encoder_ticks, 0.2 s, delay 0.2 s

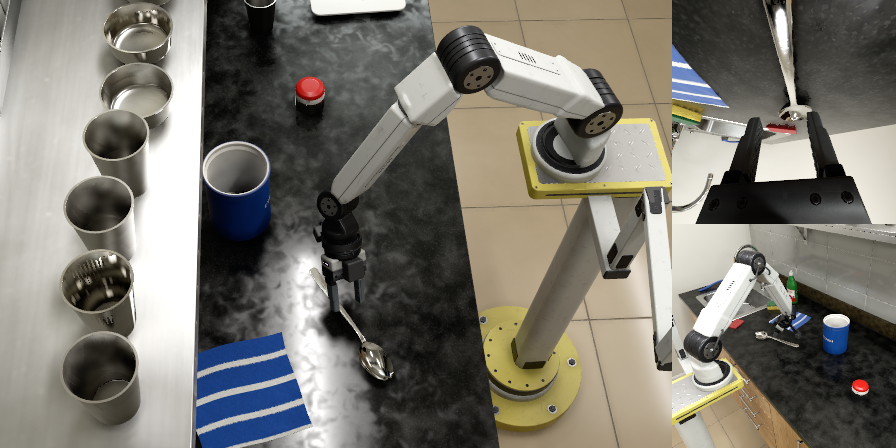R joints -15 48 103 60 42 -155, 526 228 69, -8 58 -81, -88 -42 -21, 41. Camera 639 956 1476, -6 -53 -84, -100 6 4
1872,2599,3214,2734,2522,289,41

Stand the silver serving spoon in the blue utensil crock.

1882,2619,3209,2761,2541,237,41
